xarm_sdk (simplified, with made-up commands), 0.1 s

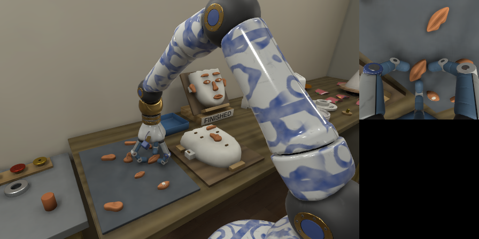R 547 -15 -3, 0 0 -100, 97 24 0, 42, tips 0 -29 133, 25 14 132, -25 15 132. Base. Camera 43 309 431, 68 -60 -42, -66 -75 1
arm.set_servo_cartesian([546.9, -15.0, -3.0, 179.9, -0.2, 103.9])
arm.set_gripper_position(252)
arm.move_thumb(0.0, -29.3, 132.5)
arm.move_index(24.9, 14.3, 132.3)
arm.move_middle(-25.3, 14.6, 132.2)
base.move(0.0, 0.0, 0.0)

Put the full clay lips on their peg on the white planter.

arm.set_servo_cartesian([546.8, -15.5, -4.8, 179.9, -0.2, 103.9])
arm.set_gripper_position(260)
arm.move_thumb(0.0, -28.5, 132.1)
arm.move_index(26.0, 15.3, 133.2)
arm.move_middle(-25.4, 14.8, 132.6)
base.move(0.0, -0.1, 0.0)
